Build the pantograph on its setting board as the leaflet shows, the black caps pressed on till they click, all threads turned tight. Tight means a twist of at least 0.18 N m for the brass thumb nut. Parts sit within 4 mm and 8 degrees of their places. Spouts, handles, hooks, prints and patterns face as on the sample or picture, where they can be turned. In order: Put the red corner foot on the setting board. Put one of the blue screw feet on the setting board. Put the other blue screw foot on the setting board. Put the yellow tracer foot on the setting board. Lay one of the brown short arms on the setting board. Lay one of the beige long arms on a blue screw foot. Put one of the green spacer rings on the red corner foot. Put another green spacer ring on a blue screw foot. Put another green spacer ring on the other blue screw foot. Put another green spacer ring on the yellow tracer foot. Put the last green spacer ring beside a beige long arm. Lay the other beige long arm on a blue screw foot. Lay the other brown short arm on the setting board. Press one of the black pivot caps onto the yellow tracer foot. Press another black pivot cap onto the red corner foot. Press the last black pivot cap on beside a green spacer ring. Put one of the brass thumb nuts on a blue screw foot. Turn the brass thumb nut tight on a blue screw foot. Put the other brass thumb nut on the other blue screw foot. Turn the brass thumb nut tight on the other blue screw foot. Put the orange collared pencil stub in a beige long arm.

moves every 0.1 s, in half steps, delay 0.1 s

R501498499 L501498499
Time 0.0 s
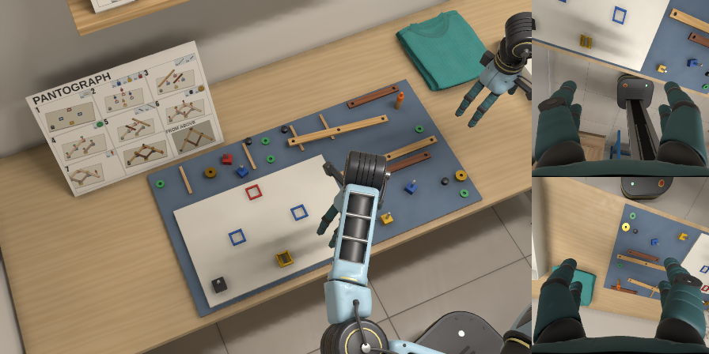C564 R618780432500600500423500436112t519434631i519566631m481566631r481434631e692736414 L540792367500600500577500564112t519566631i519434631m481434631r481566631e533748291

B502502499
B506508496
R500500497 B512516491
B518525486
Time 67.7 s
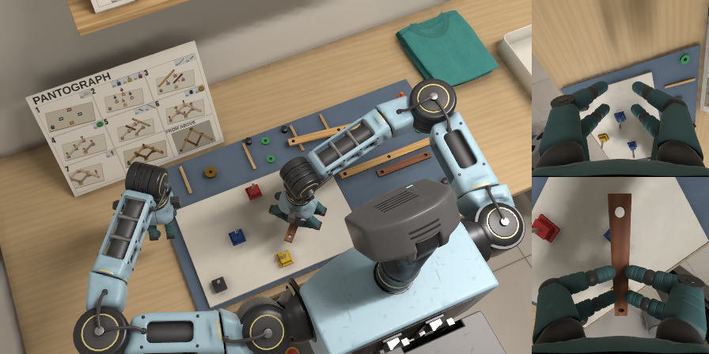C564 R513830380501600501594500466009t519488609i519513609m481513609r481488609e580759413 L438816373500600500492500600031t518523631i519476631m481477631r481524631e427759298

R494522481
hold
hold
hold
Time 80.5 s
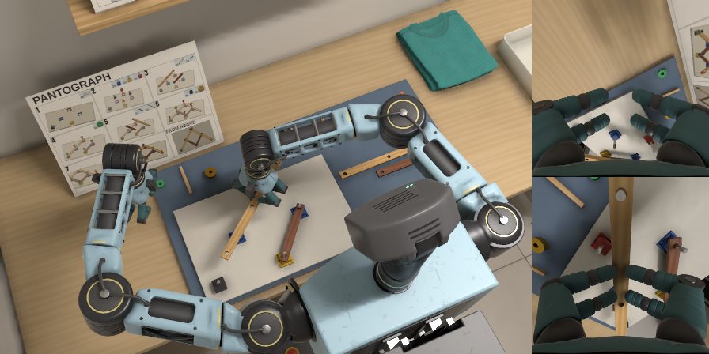C564 R490830396501600499591499458009t519488610i519514610m481513610r481488610e564762405 L423821388500600500512500599025t518520609i519479609m481479609r481521609e427758312

R456520453501482503500
R478524473
R492520489
hold
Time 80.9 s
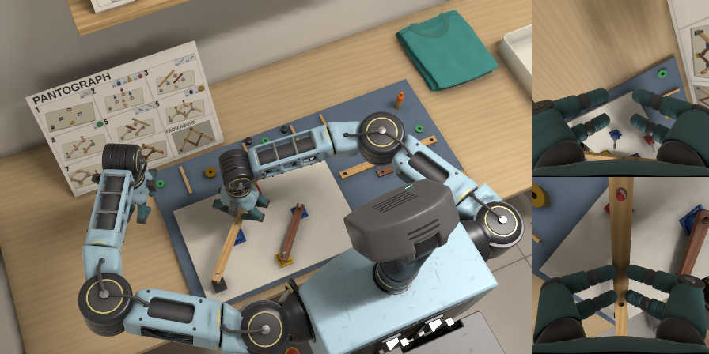C564 R480832387501600500595499469009t519488610i519514610m481513610r481488610e555764398 L423821388500600500512500599025t518520609i519479609m481479609r481521609e428758312

hold
hold
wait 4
R506504501
R506510501
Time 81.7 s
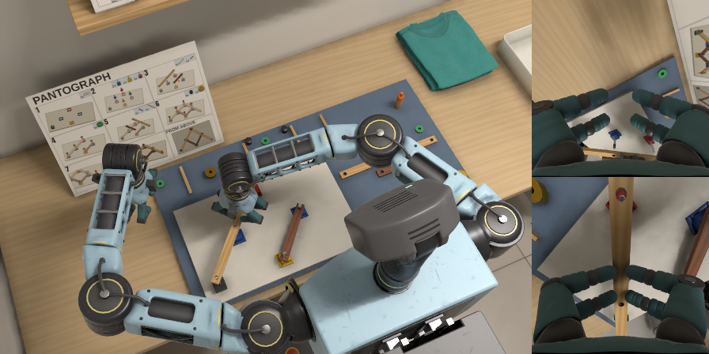C564 R480834387500600500595500470009t519488610i519514610m481513610r481488610e555765397 L423821388500600500512500599025t518520609i519479609m481479609r481521609e427758312

R506516501
R506516501
R504516500
R504514500
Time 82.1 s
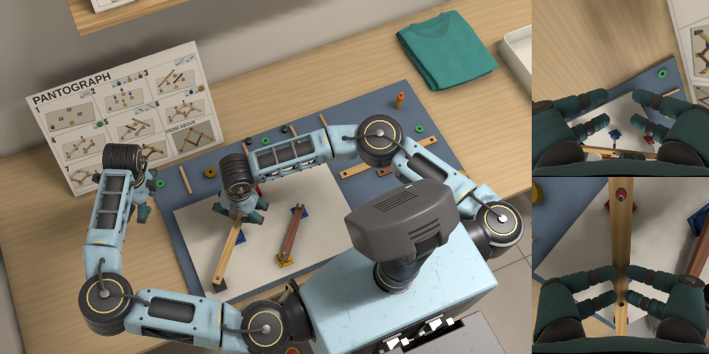C564 R480836387500600500595500470009t519488610i519514610m481513610r481488610e555766397 L423821388500600500512500599025t518520609i519479609m481479609r481521609e427758312

hold
R503504499
hold
hold
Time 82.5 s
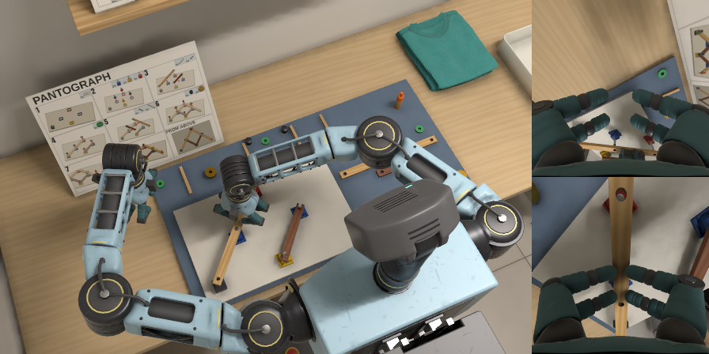C564 R480838387500600500595500470009t519488610i519514610m481513610r481488610e555767397 L423821388500600500512500599025t518520609i519479609m481479609r481521609e427758312

Rt500508494r500513487
hold
hold
R503502499
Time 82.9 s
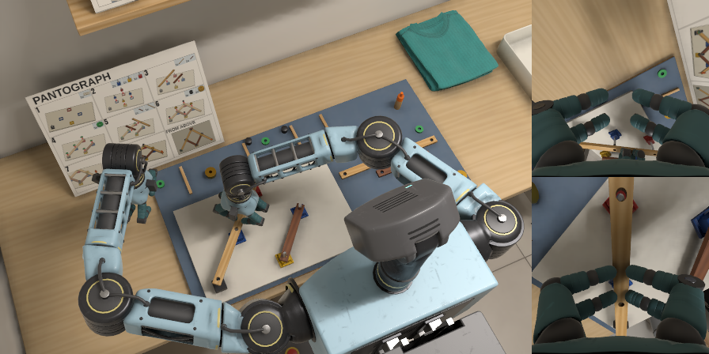C564 R480838387500600500595500470009t519489609i519514610m481514610r481488609e555767397 L423821388500600500512500599025t518520609i519479609m481479609r481521609e427758312

R503508499
R504514500t500507496m500486489r500512489
R504520500
R504524500
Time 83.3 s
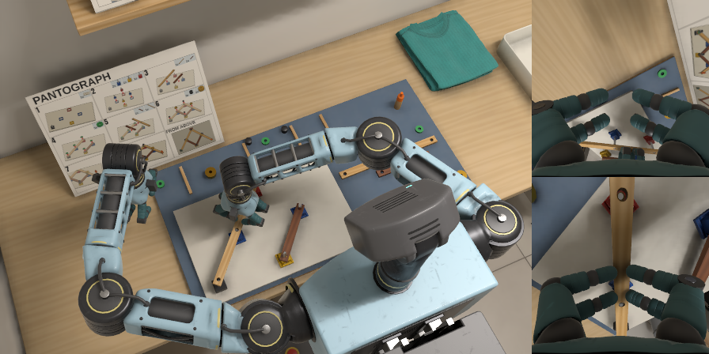C564 R480839387500600500595500470009t519489608i519514611m481514611r481489608e555768397 L423821388500600500512500599025t518520609i519479609m481479609r481521609e427758312

R504528497
R503528499t500507497i500485488r500512491
R503524499
Rt500504498i500495496m500484487r500509494
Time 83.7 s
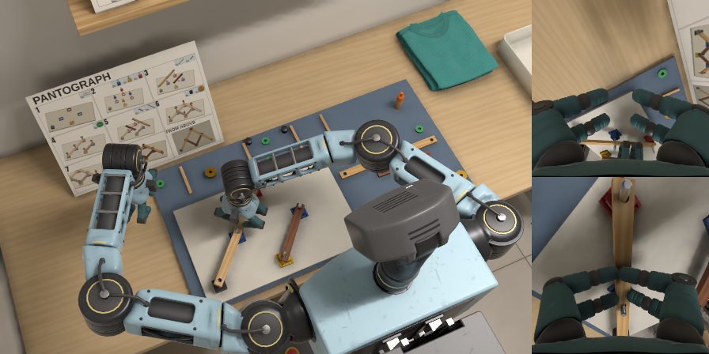C564 R480843387500600499595500470000t519491608i519504604m481516611r481491606e555770397 L423821388500600500512500599025t518520609i519479609m481479609r481521609e427758312

Ri500499499r500508495
L502500501
Rt500506496m500484489
hold
